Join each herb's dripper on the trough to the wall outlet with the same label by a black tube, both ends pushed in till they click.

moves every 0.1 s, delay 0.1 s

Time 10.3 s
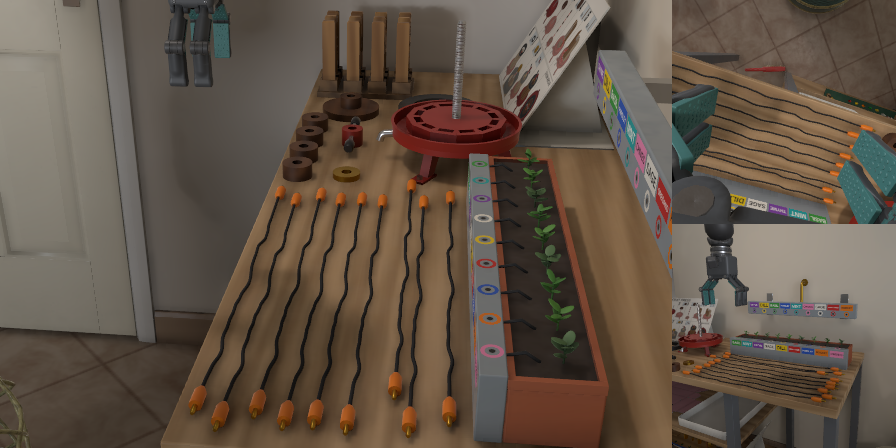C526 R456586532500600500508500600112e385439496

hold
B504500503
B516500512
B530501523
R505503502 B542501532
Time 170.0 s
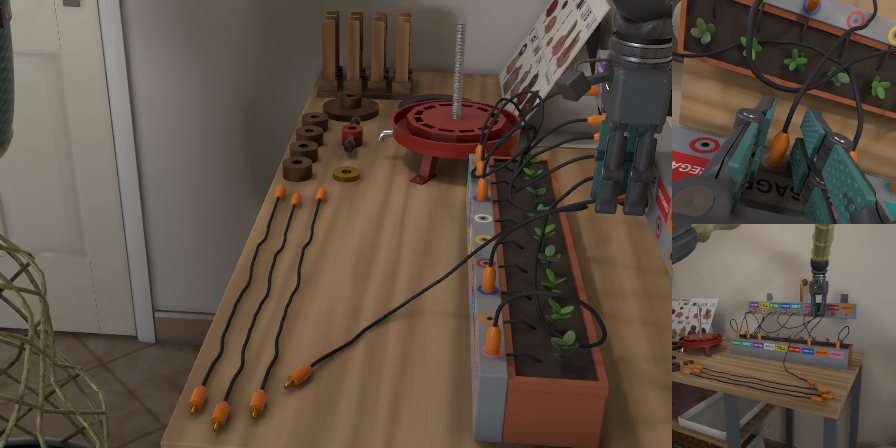C526 R577605480499600500512500599026e472494457

R500497501
R499486501
R494474501500502500500
R482465501500510500503
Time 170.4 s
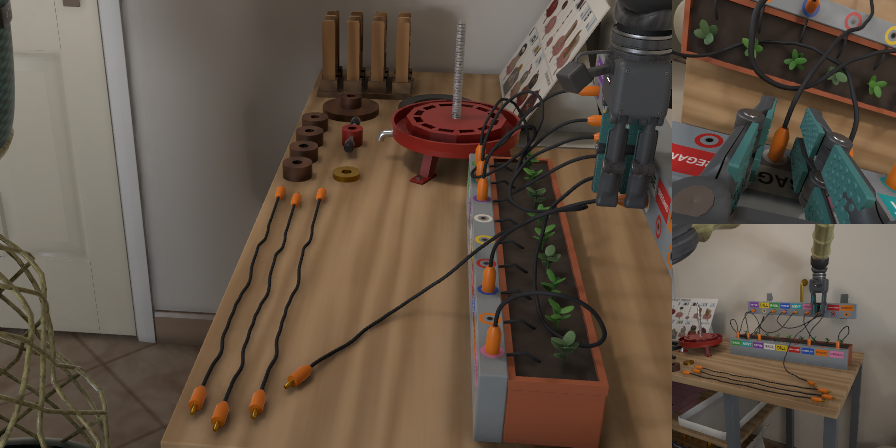C526 R577601480499600500512500599026e471493456

R469465500500518500506
R459479498500526500500e471461490
R453496496500532500510e472465492
R451505496500534500500e474466498
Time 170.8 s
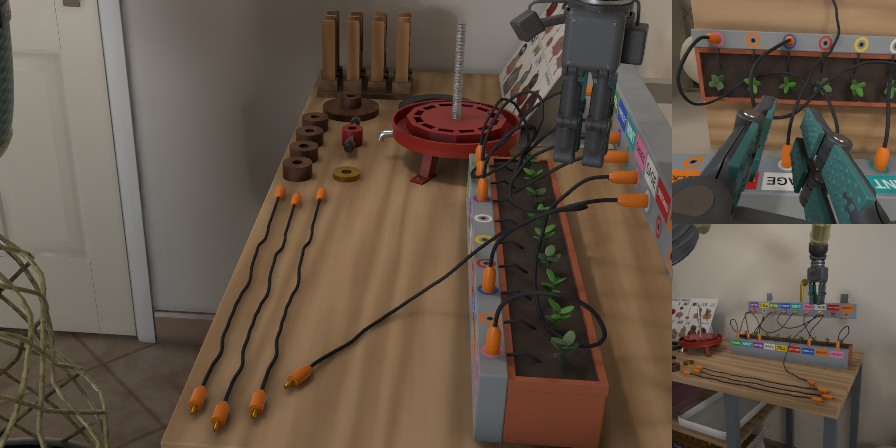C526 R562590479500600501542500591026e461478454

R451505497500534500511e475466504
R451504497500534501500e476467509
R450505497500535501503e477469513
R450508496499535501500e479471517
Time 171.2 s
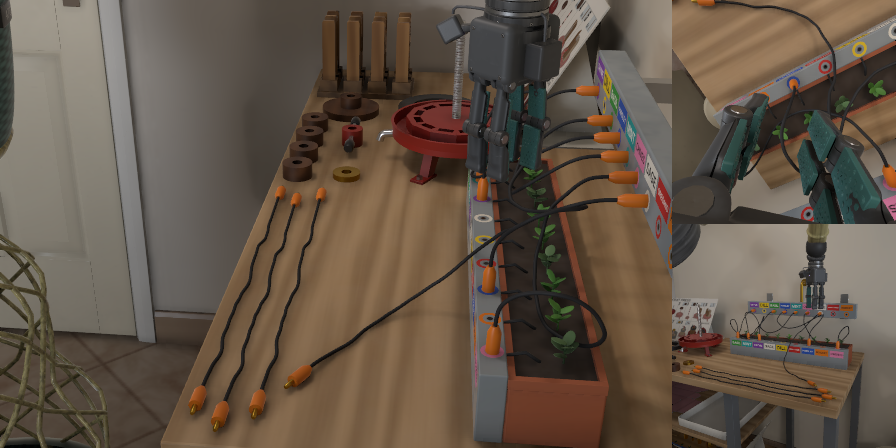C526 R541593478500600501581499558043e450463455

R451513496499534501500
R451521497500534501500
R450529497500534500503
R451537497500533500500
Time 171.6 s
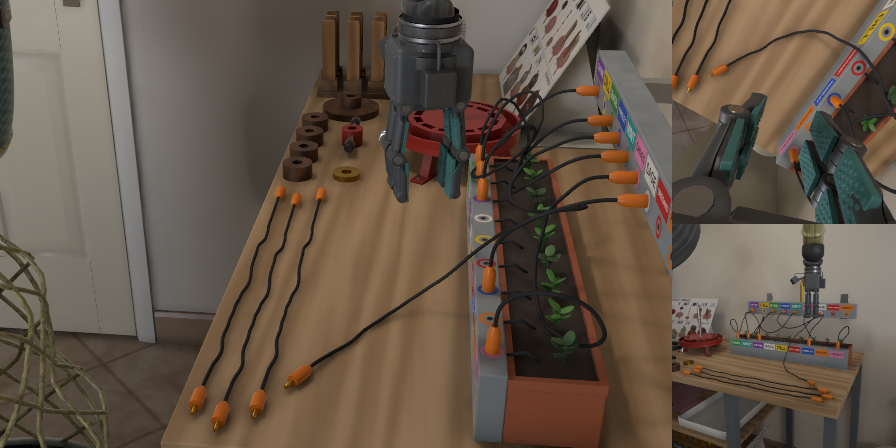C526 R520600476501600501599499511046e442452463

R453543497499532501500e512502524
R456547496499530501500e519510521
R459547496500528501500
R465539498500523500500
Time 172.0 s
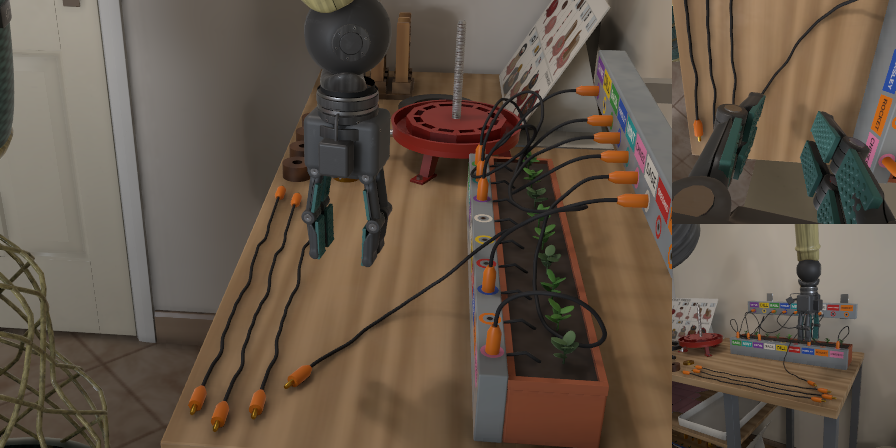C526 R500620474500600500593499464046e447452474

R472530499500518500500
R480520499500513500500
R488513499500508500500
R495506500500504500500
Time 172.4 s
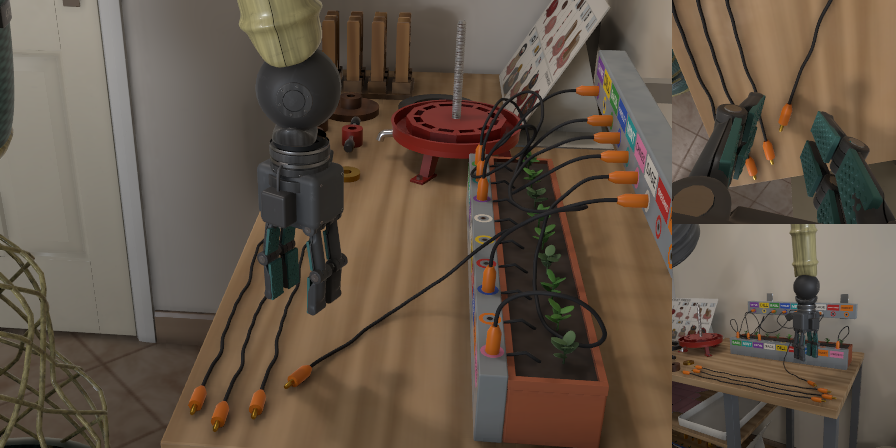C526 R489631473501600500581499442046e454458477

hold
hold
R503516499500498501485
R507533497500497501478
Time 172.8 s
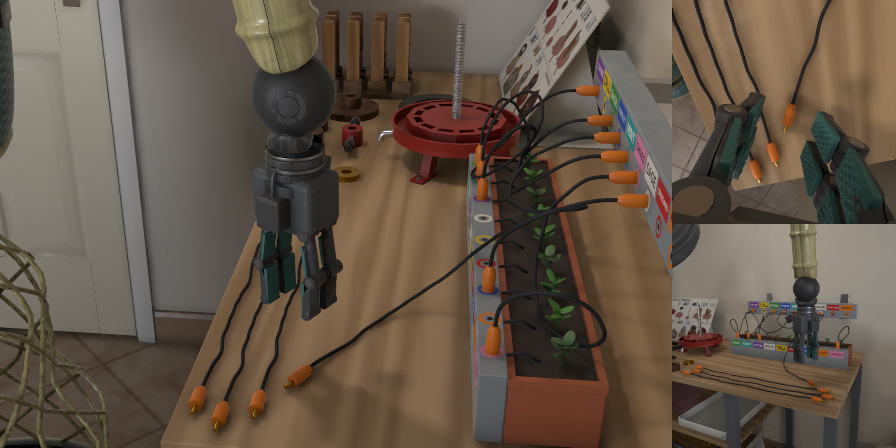C526 R489633473501600500580499440046e455459478

R508541496
R506539497500498500500
R501529499
R499519501
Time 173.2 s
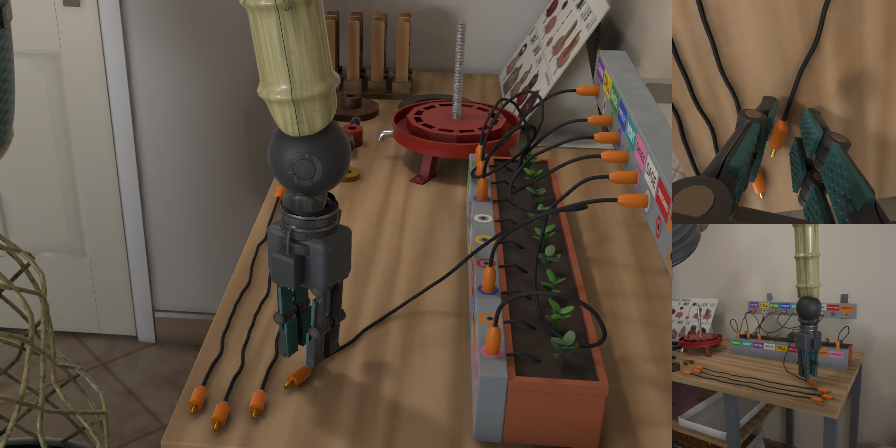C526 R491650472499600500582501443024e466473476

R500512501
R500510501
R500506500
R499503500
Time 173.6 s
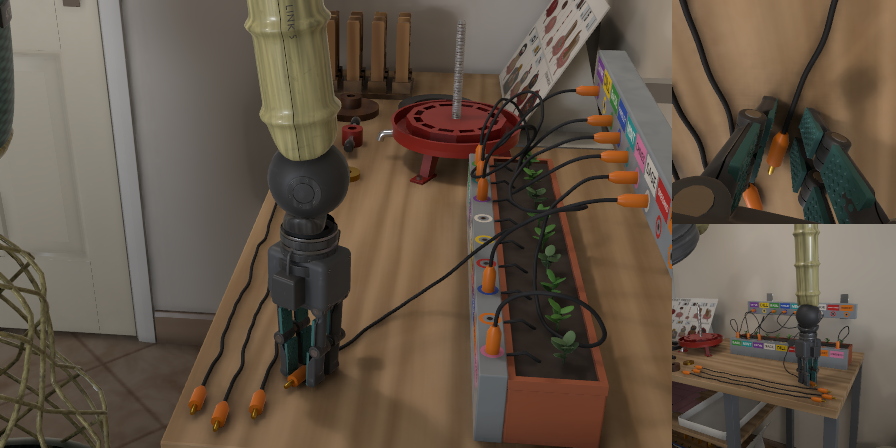C526 R491656472500600500582500443024e470479476

hold
hold
hold
R499501500500500501476
hold
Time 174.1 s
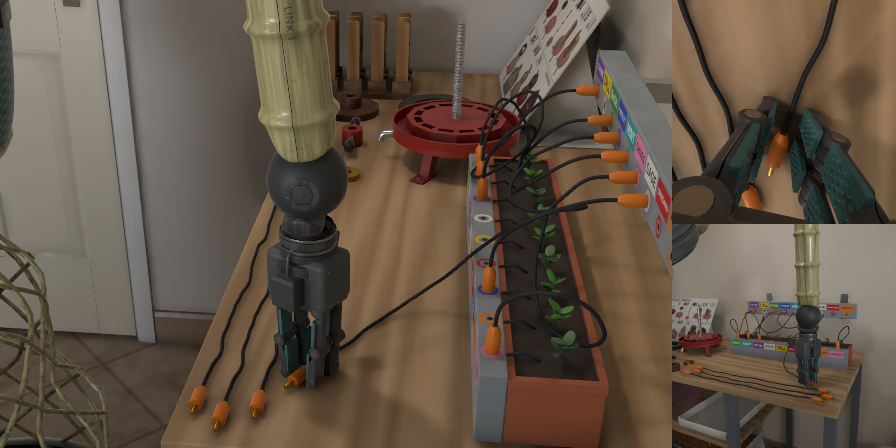C526 R491656472500600500582500443024e470480476

hold
hold
hold
hold
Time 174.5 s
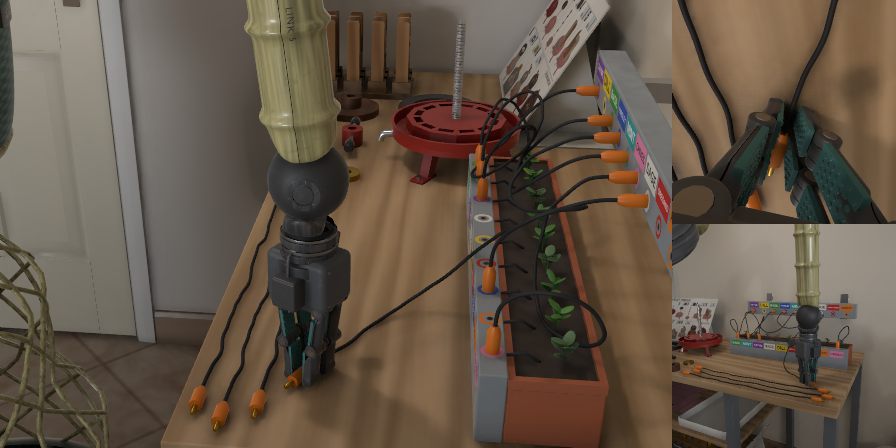C526 R491656472500600500582500443013e470480476

hold
hold
R504487506502502498500
R509471512505504495500
R514455517508506492500
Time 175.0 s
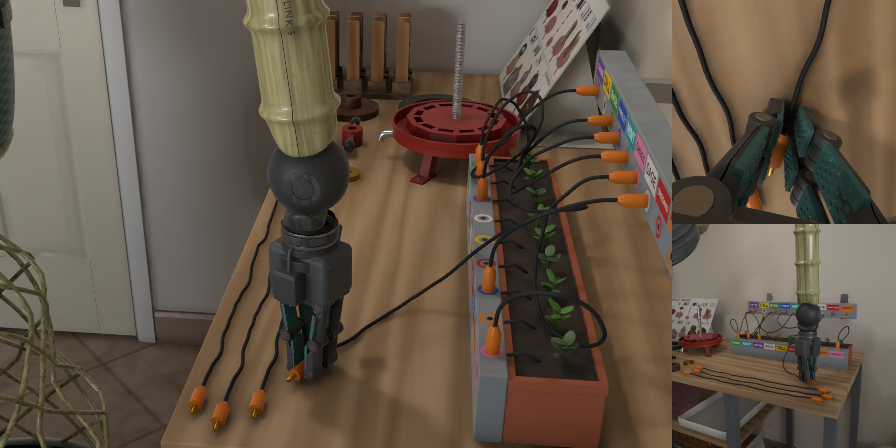C526 R493652474502600502581500441013e469478475

R518446521510507489500
R521443524510508487500
R522444526510510486500
R524447528510511483500
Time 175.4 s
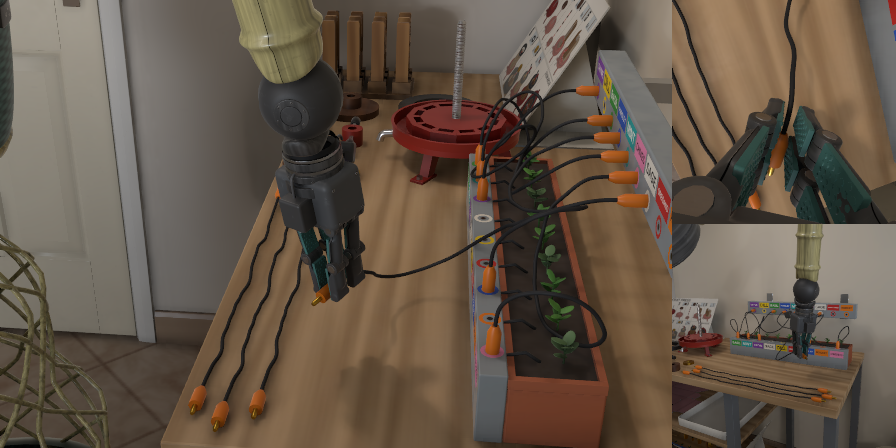C526 R501629483520597514573495432013e453462463

R527450531510513480500e469480481
R530456533510515478500e480488488
R533462537511516477500e491498489
R534471538512516477500
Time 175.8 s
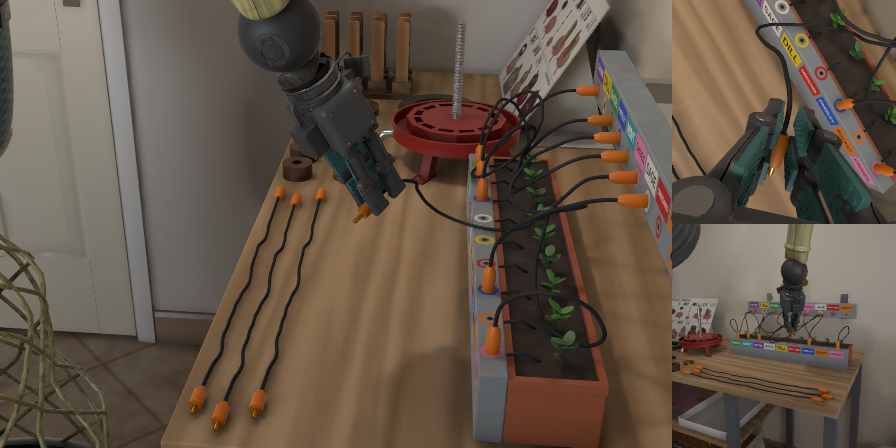C526 R513609496550584520555487418013e439452457

R534477538513514477500
R535480539515512476500e524536475
R537480541517510475500e530545475
R536481541517507475500e535551481
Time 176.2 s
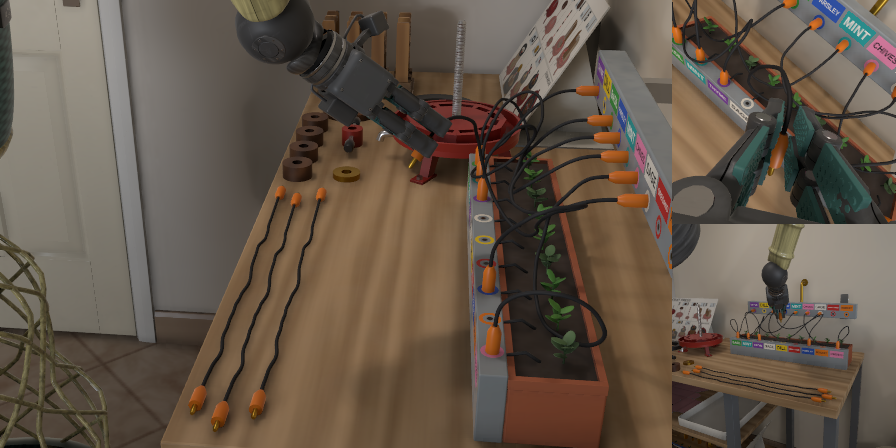C526 R528598513579558521533490406013e444460451

R534485540515505475500e538553491
R528498532511504478500e541554502
R522514523508503481500e541554510
R515528515506503484500e539555515
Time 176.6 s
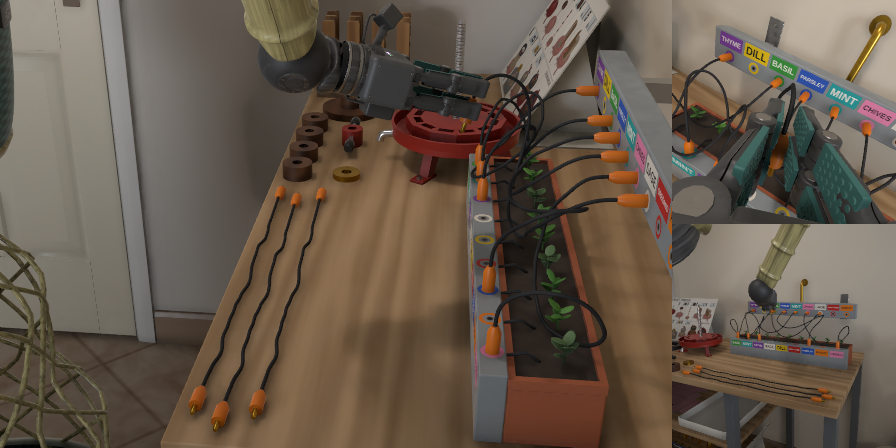C526 R541594528594525522523498403013e459480448

R510539510504503487500e537557519
R506548506502504490500e534558520
R504551502501504492500e529558519
R502547501501503493500e523552517
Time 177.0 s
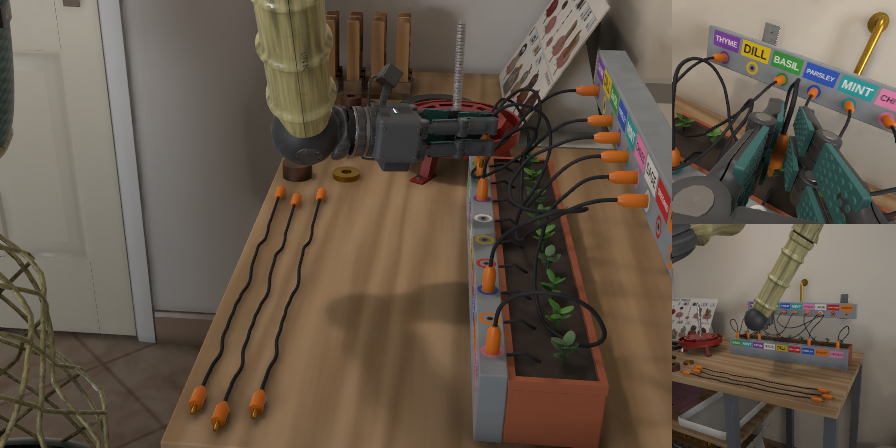C526 R546611531598507517517500402013e475503455

R501536501501502495500e516541514
R500520500501502497500e508523507
R499507500e503508504
Re500500500
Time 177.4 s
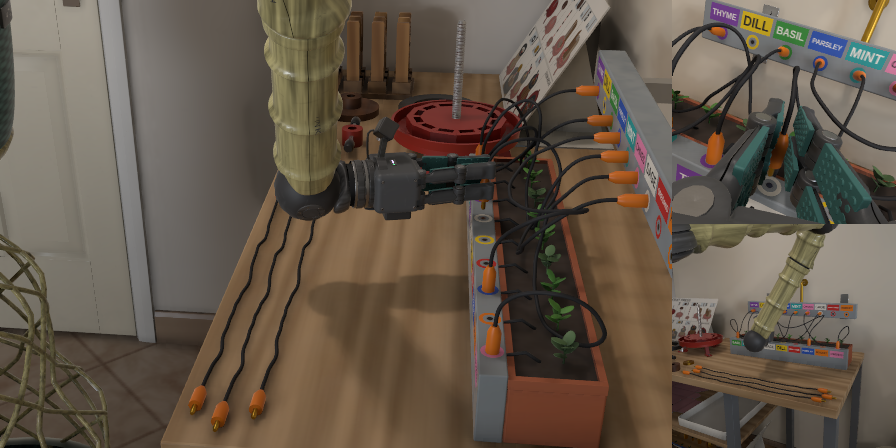C526 R546624531599500514514500401013e482520461

hold
hold
hold
hold
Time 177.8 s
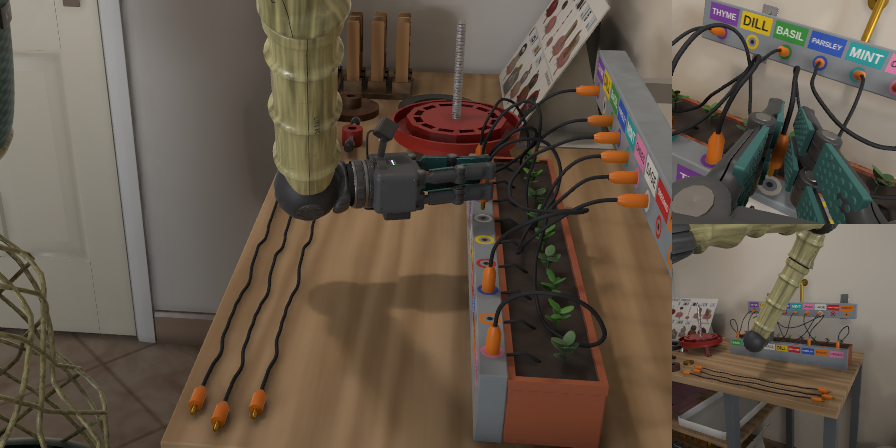C526 R546623531599500514514500401013e482520461

R500500500
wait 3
R499503499499499500500
R499507498
R500507499
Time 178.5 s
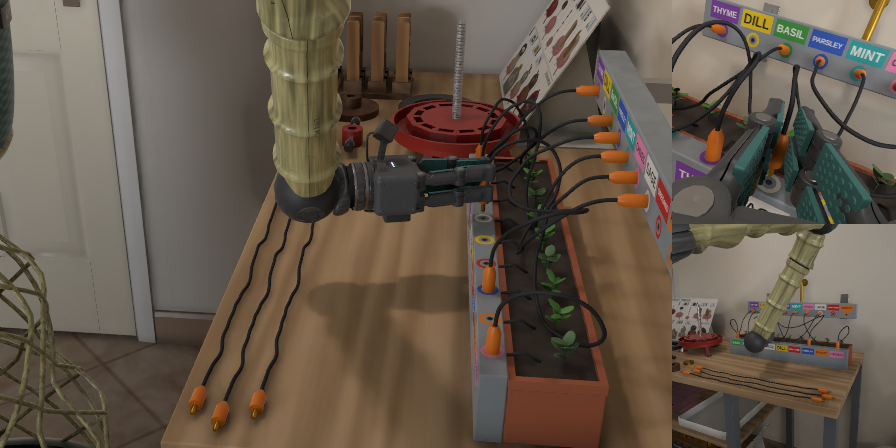C526 R546625531599500515515500401013e482521461

R500506500
R499506501
R499507501
hold
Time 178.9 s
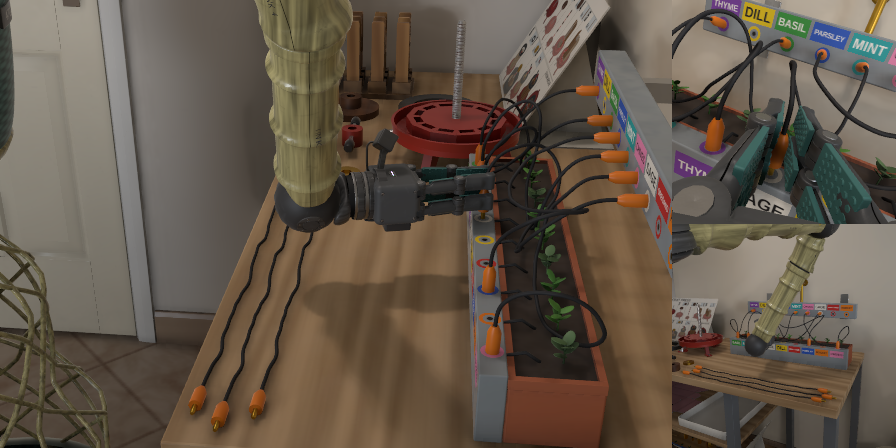C526 R546627530599499515515499401013e483523461

R499503500
R499503500500500501500
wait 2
R499507500
R499511500
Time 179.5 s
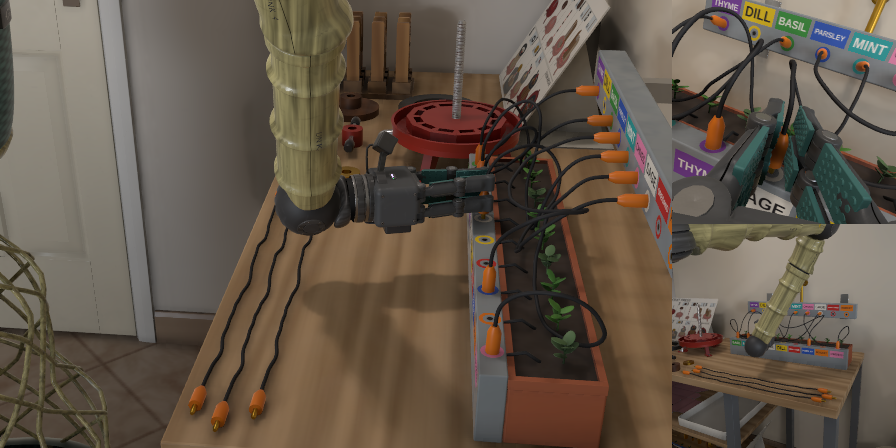C526 R546628530599499515515499401013e483524462

R499515500
R499517500e503510505
R500519500e503509505
R500519500e502508502
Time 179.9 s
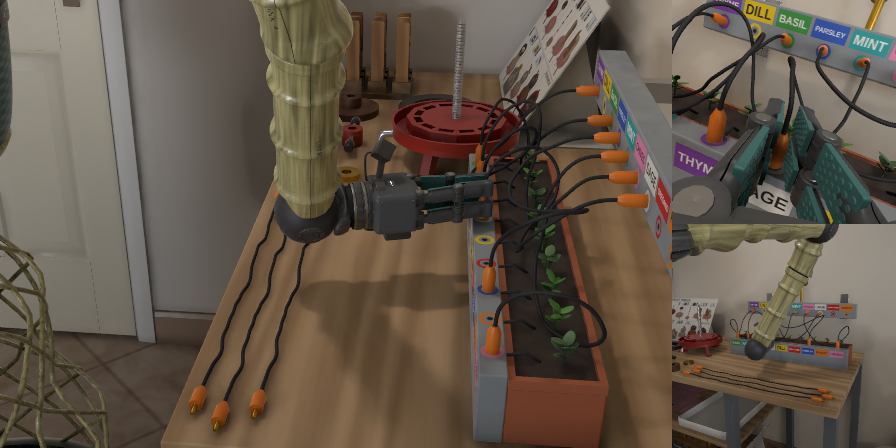C526 R546630530599497515515499401013e484527463

Re501506501
R499514500
R499508500
R499501500
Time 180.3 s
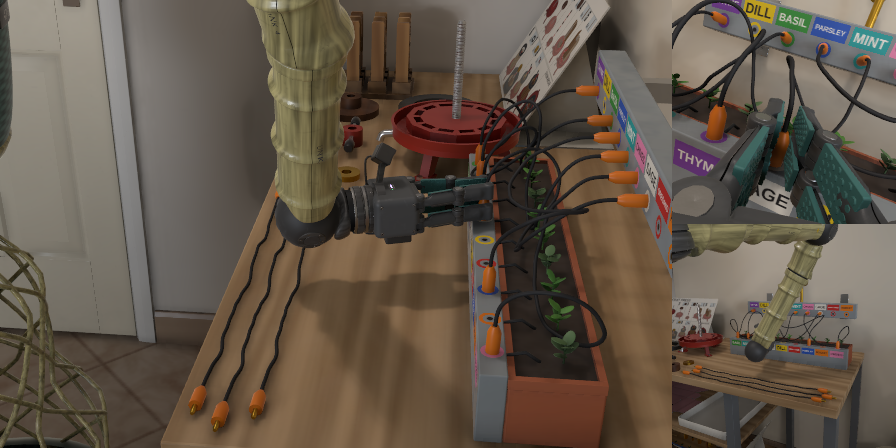C526 R546631530599496515515500401013e484528463

R499500500
hold
hold
R500499501500500500500
hold
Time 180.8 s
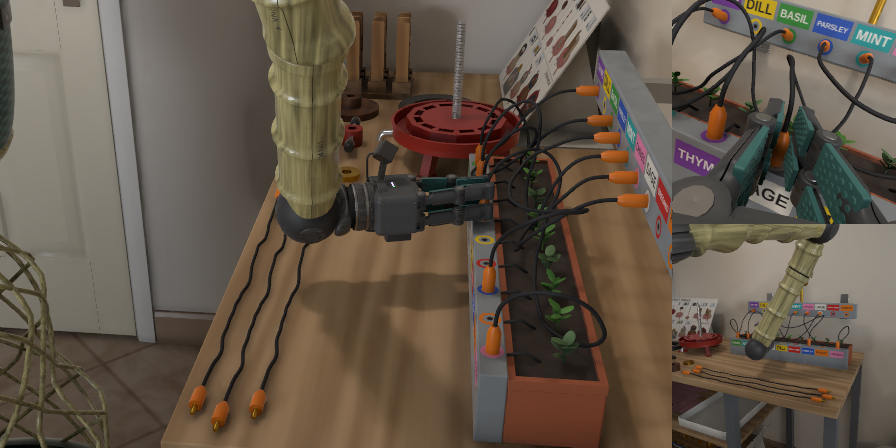C526 R547631530599499515515500401013e484527463

hold
hold
R499499500500500500513
hold
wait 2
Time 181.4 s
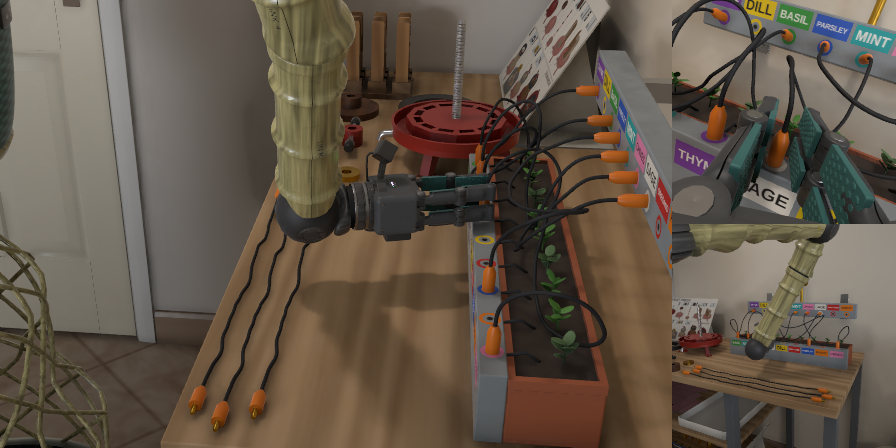C526 R546630530599499515515500401026e484527462

R491498499500500502500
R468491495499500504500
R456482493499500507500e489474484
R467473495498501512503
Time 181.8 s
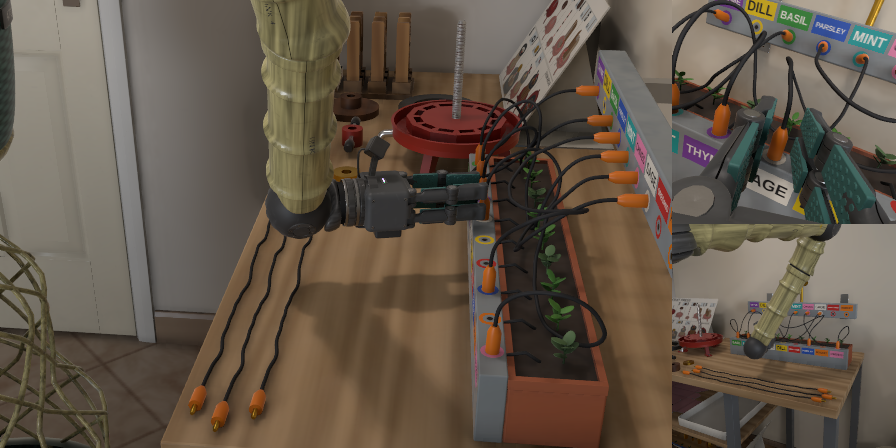C526 R541629529599502515515499401026e482524460

R483467498497502517504
R491466500496502519500e474439486
R491468498496502519500e472439490
R489471494495501519500e468441489
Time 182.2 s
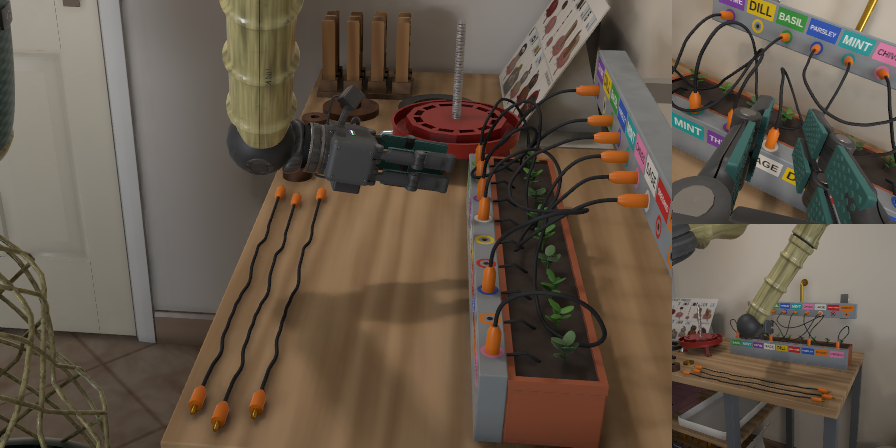C526 R531616528596524512513499401030e474503453

R485477488495497519505e464446486
R480487480494492519500
R477496474494488518500
R474503469493484517503
